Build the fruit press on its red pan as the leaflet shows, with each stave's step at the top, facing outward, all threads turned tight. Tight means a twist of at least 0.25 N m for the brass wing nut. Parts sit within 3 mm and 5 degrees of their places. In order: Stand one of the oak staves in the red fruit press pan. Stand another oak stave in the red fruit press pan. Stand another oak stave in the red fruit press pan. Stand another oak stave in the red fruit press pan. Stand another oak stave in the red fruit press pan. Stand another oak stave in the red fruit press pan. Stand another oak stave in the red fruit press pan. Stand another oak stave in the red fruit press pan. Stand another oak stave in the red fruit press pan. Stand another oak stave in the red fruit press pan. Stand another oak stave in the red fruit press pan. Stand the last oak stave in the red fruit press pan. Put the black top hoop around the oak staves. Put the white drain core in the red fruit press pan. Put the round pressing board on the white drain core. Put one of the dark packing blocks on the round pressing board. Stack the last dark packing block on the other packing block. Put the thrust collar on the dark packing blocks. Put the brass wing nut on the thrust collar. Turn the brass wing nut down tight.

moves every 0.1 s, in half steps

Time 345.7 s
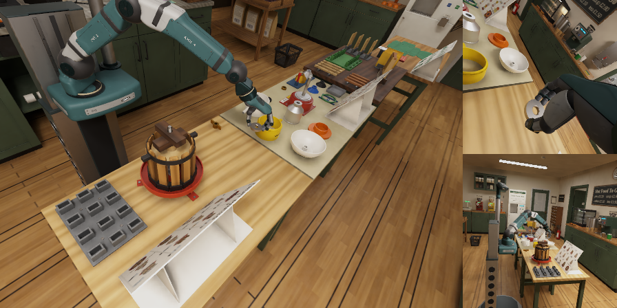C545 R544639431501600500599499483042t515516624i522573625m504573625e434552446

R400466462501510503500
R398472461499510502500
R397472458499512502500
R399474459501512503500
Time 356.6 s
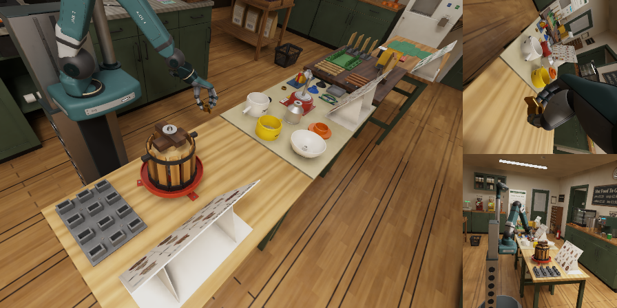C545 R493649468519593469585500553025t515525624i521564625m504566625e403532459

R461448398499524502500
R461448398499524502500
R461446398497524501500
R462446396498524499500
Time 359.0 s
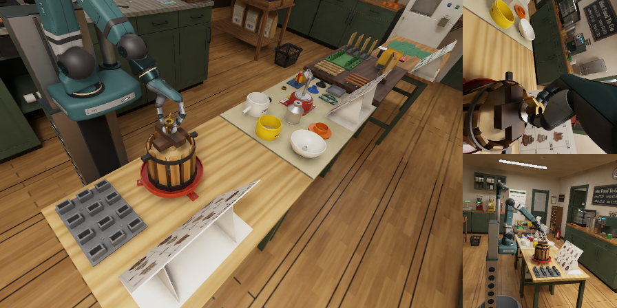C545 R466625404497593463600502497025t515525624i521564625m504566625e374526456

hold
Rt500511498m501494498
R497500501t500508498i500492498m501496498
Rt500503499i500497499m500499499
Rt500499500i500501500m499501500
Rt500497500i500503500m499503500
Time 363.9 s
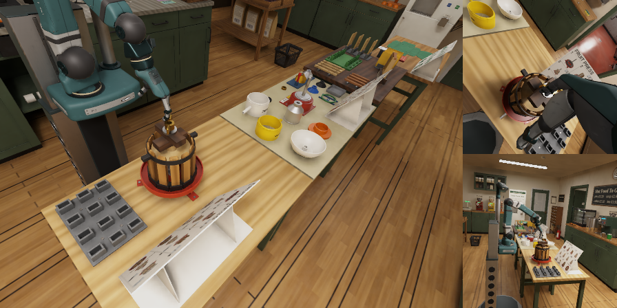C545 R451619417470594516582534454096t515488623i521602625m503606625e370526458

R568502497
R562504475500500500500m502503500
R546504455500506500500m501505499
R521502443500512500500m501504499
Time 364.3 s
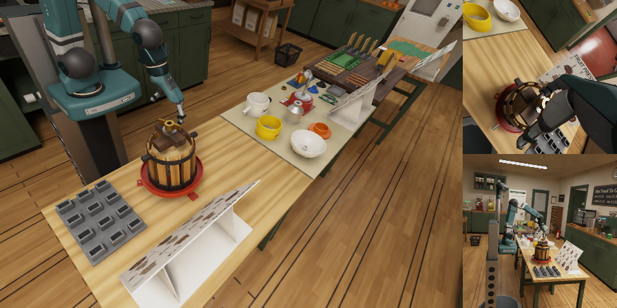C545 R463620412469594516583535455096t515488623i521601626m505605626e381527452

R495500440500516500500m500503499
R468500450498516499500
R449500464498516499500
R436500487498512499500m498500500
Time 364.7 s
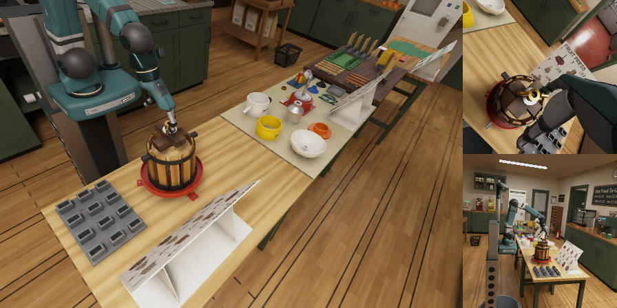C545 R457620403472594520577534446096t515488623i521601626m505609625e381527451

R433500508500508500500
R443502532500500500500i499504499m499499501
R456502549500494500500i499503499m500498501
R482500556500488500500i500503499
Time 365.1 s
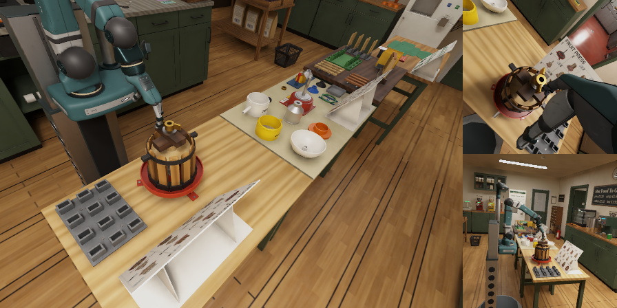C545 R447620410473594519577533446096t515487623i520608623m504607626e371526458

R507500557501482503500m500499500
R535500547501480503500i501499500
R555502533502484501500i502499501
R565502511500490500500
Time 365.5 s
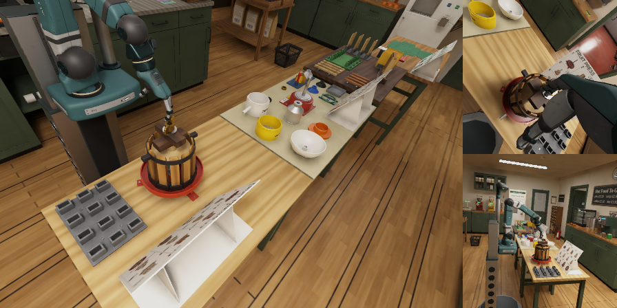C545 R454620417470594516583534456096t515488623i521606624m503604626e371526458

R568502490i501500500
R559502469500502500500m501504499
R542502450500508500500m501505499
R513502441500512500500
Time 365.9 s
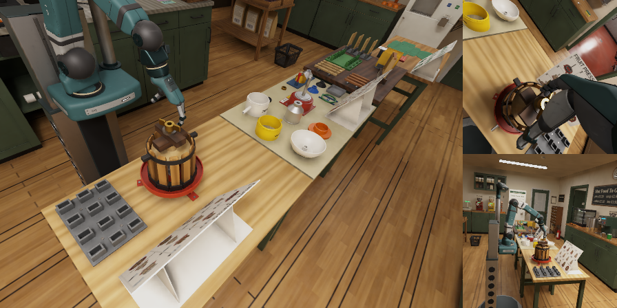C545 R464620410470594517582535454096t515487623i522606624m505606625e382527452

R487500442500516500500m500503499
R462500453498516499500
R444500469498516499500
R435500493500512500500m498500500
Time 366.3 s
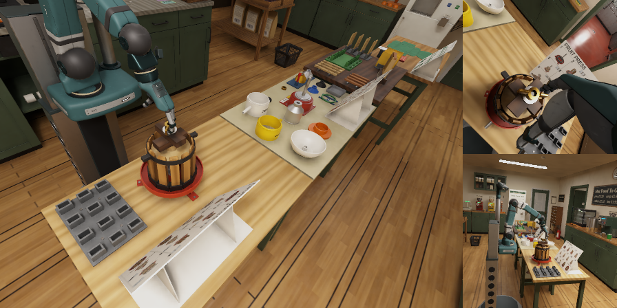C545 R456620403472594520576534445096t515487623i522606624m505609624e381527451

R437500515500506500500m498499500
R447500537500498500500m498498500
R462502552500492500500i499497501m500498501
R487502559502486501500
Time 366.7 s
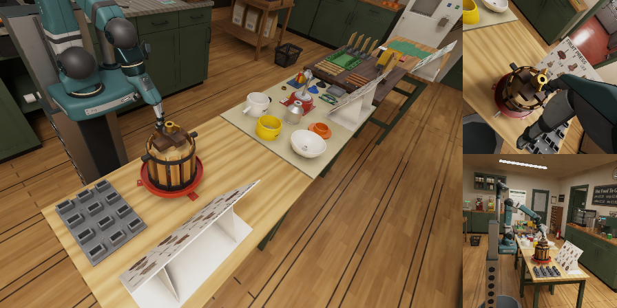C545 R447621409473594519577534446096t515488623i521609623m503608625e371526458

R512502557501482503500i500496502
R532500541502482501500i501497501
R541500525500486500500i501498501
R542500512500492500500
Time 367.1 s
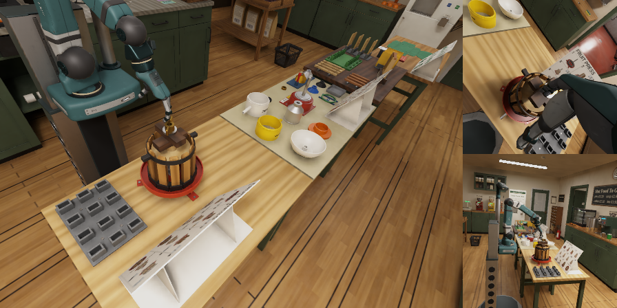C545 R451621417470594516582534455096t515488623i521604625m503606626e371526458

R538500505500496500500i500501500
R532502500i500501500m502503499
R529502498500498500500m503508498
R526504499m503512497
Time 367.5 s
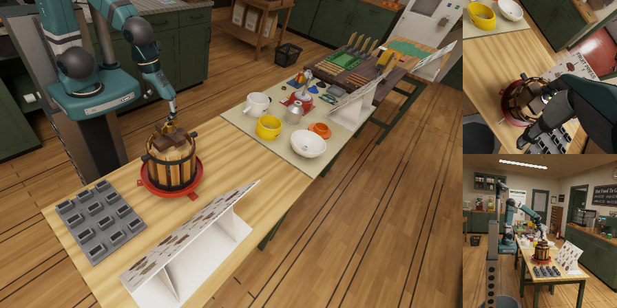C545 R457620416470594516583534456096t515487623i521604625m503594627e375526456

R523504499m504517497
Ri500504499m504519497
Rm504523496
Ri500505498m504525495
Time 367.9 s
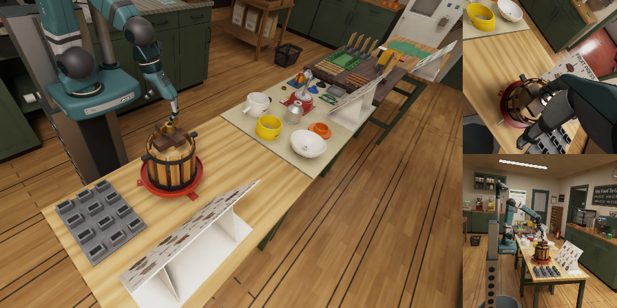C545 R457620416470594516583534456096t515488623i521603625m504594627e376526455

Ri500505498m504527494
Ri500505498m504529493
R515506502i500505498m504530492
R512504502m504531492
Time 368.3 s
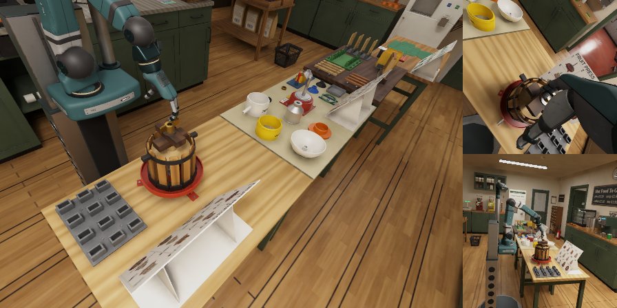C545 R457620416470594516583534456096t515488623i521606624m504597626e376526455

R502500508m504533491
R493486512m504533490
R497454510i500499500m503531489
R499420502500500500500i500497501
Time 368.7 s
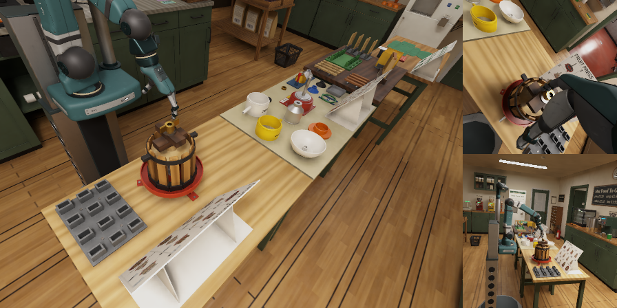C545 R455614417470594516583534456096t515488623i521608623m508626619e372526457

R487396490500506500500m500512494
R469394485502510501500m497485506
R466414483502510501500m496477509
R472446484500508500500m497480507
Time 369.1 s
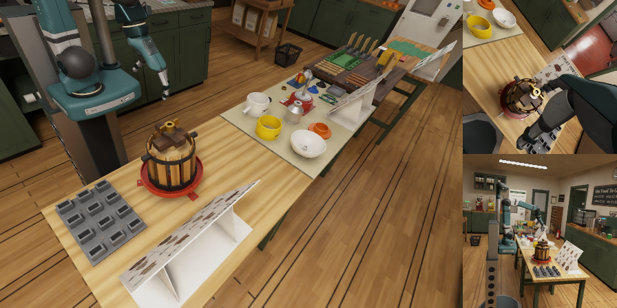C545 R450595415471594518580534451096t515487623i521606624m505613623e365527461

R485476489m499489503
R494492494
hold
hold
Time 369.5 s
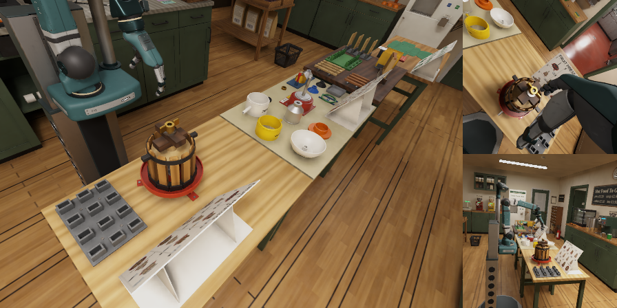C545 R449593414471594518580534450096t515488623i521606624m504607625e364527463

hold
hold
hold
hold
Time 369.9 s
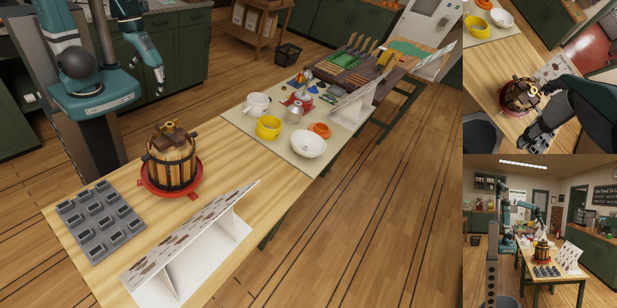C545 R449593414471594518580534450096t515488623i521606624m504607625e364527463

hold
hold
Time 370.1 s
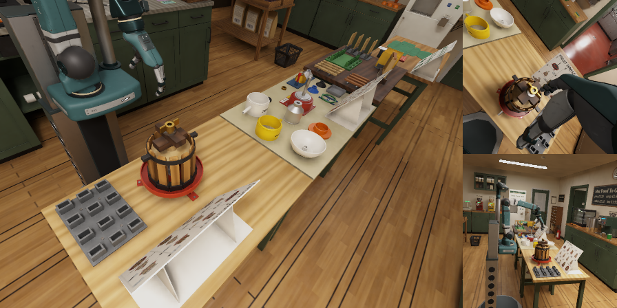C545 R449593414471594518580534450096t515488623i521606624m504607625e364527463

hold
hold
hold
hold
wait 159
done
